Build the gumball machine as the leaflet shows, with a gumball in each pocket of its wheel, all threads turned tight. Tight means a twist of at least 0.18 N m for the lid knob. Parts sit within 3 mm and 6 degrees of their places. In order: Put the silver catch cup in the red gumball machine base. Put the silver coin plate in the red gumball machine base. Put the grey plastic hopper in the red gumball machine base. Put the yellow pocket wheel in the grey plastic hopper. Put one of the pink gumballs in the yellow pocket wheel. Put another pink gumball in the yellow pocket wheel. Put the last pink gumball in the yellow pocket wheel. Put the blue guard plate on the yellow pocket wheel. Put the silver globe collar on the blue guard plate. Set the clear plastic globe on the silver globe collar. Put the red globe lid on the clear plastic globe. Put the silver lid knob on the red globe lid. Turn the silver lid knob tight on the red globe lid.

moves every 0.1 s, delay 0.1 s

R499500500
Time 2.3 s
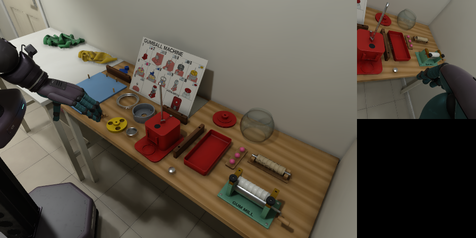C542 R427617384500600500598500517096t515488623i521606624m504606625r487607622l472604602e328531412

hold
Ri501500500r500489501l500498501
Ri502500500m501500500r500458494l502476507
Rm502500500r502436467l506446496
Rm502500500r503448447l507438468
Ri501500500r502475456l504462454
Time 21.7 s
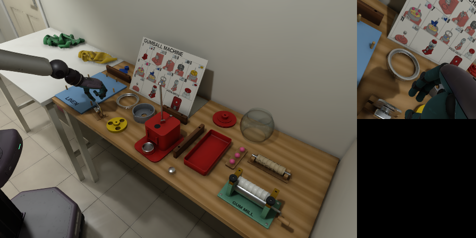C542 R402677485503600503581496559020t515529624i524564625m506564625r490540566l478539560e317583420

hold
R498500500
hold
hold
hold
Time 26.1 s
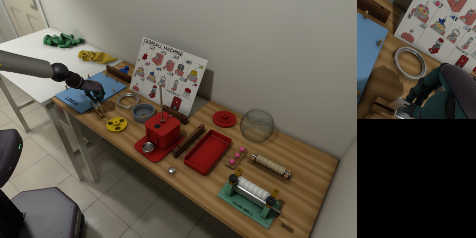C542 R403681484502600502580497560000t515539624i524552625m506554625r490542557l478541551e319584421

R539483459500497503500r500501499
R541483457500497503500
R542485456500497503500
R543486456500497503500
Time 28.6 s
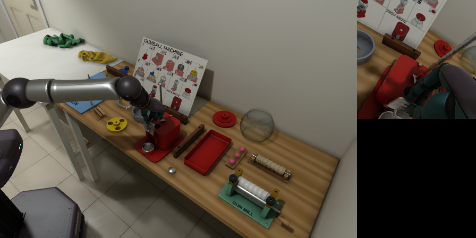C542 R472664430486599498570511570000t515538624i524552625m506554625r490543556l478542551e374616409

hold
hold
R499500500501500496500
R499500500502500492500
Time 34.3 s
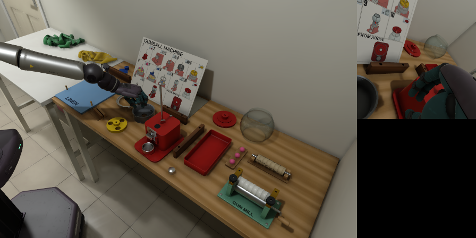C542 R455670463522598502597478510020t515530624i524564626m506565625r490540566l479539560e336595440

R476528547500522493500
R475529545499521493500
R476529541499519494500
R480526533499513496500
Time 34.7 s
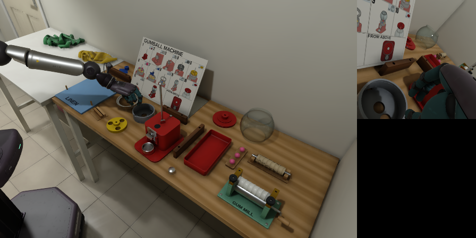C542 R448680479529596495594471485020t515530624i524564626m506565625r490540566l479539560e323612469

R485521523
R491512512
hold
hold
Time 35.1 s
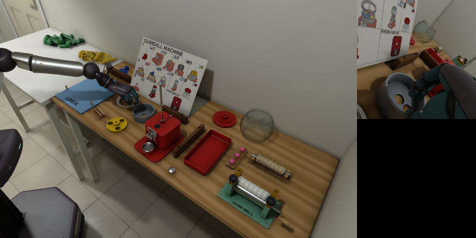C542 R443687487531595492592468477020t515530624i524564626m506565625r490540566l479539560e316626480

hold
R499509499501500500500
R499518499
R499523499
R500521499
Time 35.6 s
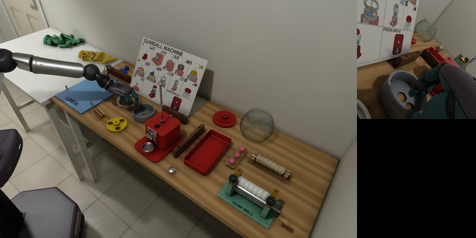C542 R443690487531595493592469477020t515530624i524564626m506565625r490540566l479539560e316628481

R500518498
R499516498
hold
R499504499
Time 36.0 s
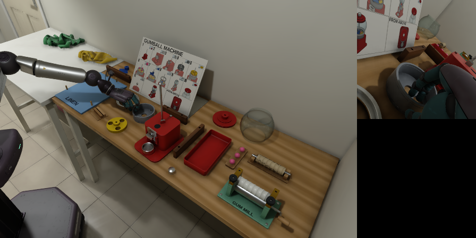C542 R443697487531595493592469477020t515530624i524564626m506565625r490540566l479539560e317631483

hold
Rt500505500i500494500m500496500
hold
Ri500494500m500496500
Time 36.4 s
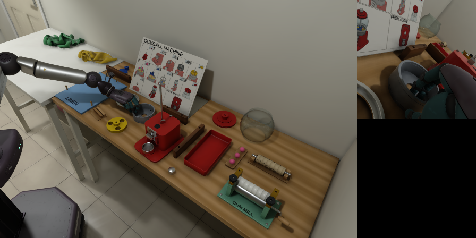C542 R443698487531595493592469477016t515532624i524561626m506563625r490540566l479539560e317632483

Rt500504500i500494500m500495500
Rt500504500i500494500
Rt500504500i499497499m500495500
Rt499504500i499500499m500495500
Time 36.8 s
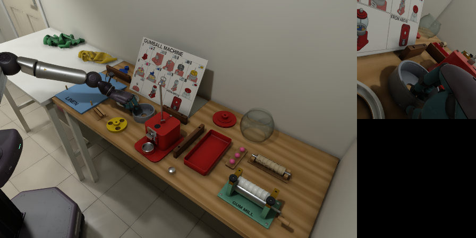C542 R443698487531595493592469477006t516536624i524556626m506558625r490540566l479539560e317632483

Rt500499500m500495500
Rt500503499i500497499m500499499
Rt501509497i499493499m500497498r500500498l500500499
Rt501516495i499492498m499495497r500500497l501500497
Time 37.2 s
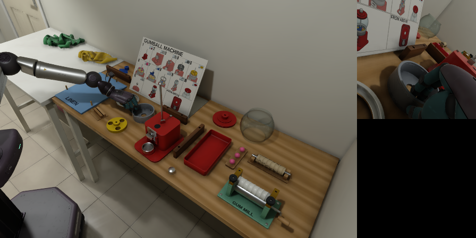C542 R443698487531595493592469477004t515536625i524555625m506555626r490540566l479539560e317632483

hold
Ri498492497m499494497r500500497
Rt502514495m500493497r500500497l501500498
R499498499l500500498
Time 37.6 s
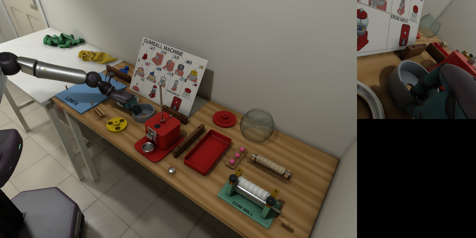C542 R443698487531595493592469477001t515538624i524554626m506555625r491540563l479539557e317632483

R499494499t502515495r500500497l500500498
R499489499m499493496r500500497l500500498
R500485499t502515494i498491496l500501498
R500485499t502516494r499501498l500501498
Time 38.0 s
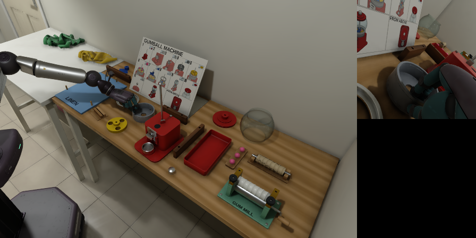C542 R443696487530595493592469477001t515538624i524554626m506555625r491540559l479539554e317631483

R499489499500500499500
R499494499
Ri498491497m500492496r500501499l500501499
hold
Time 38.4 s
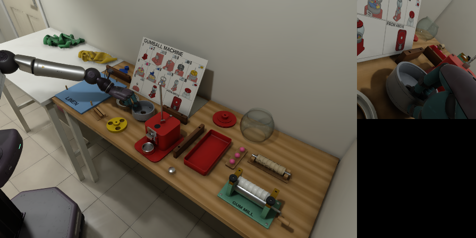C542 R443693487531595493592468477001t515539624i524554625m506555625r490541558l479540552e316629482

hold
Rr500501499l500501499
R500497499
R501487496
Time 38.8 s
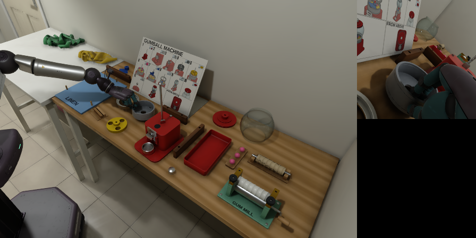C542 R443693487531595493592468477001t515539624i524554626m507555625r490542556l478542551e316629482

R504473491t503515494r500501499
R507457486
R509446483500500499500
R510439482500501498500
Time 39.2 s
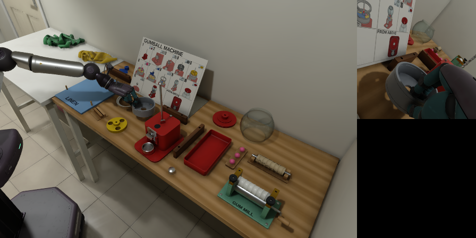C542 R445684484531595493592468477001t515538624i524554626m507555625r490543556l478542551e317625479

R510436481
R510436479
R510435479501501499500
R510436479e508479480
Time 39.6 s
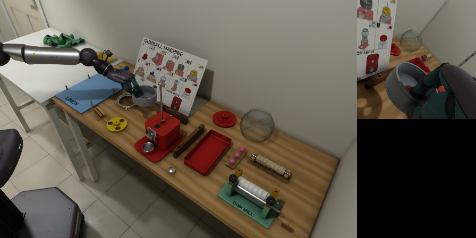C542 R449662478532594492591467476001t515538624i524554626m507555625r490543556l478542551e318615472

R511436479501501498500
R511436479
R511436479500501498500
R512436478
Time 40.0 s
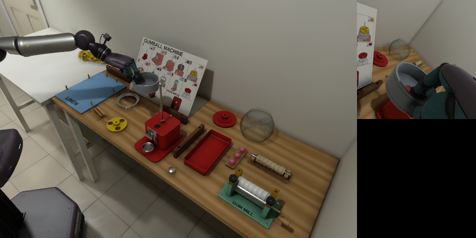C542 R453637470534594493590466475001t515538624i524554626m507555625r490543556l478542551e323606463

R513438476500501498500
R518444470
R522452463501501498500
R527470457501501498500t504515495i498490496
